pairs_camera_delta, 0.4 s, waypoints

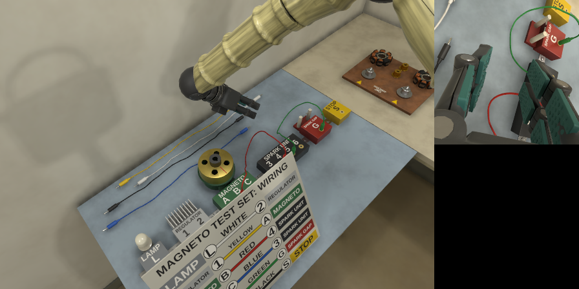R 95 -118 941, 66 19 73, 66 33 -68, 44. Camera 1626, -7 -59 -81

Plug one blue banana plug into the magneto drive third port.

position x=-18 y=+8 z=+45 rotation rx=+26.4 ry=+13.4 rz=+1.7
